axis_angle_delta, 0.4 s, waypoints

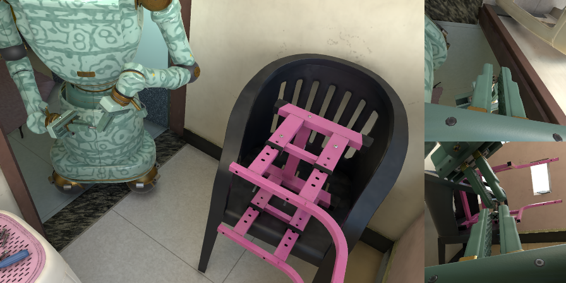R 335 12 609, 45 85 27, 88 -48 3, 11. L 361 66 628, 13 -51 -85, 74 -52 42, 9. Camera 1250 246 1389, -72 15 -67, 12 99 10

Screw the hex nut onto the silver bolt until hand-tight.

right position: 0.2 0.6 0.2; rotation: 0.42 0.87 0.26 7.7; gripper: 0.8
left position: 0.0 0.0 0.0; rotation: -0.78 -0.62 0.05 0.3; gripper: 0.6
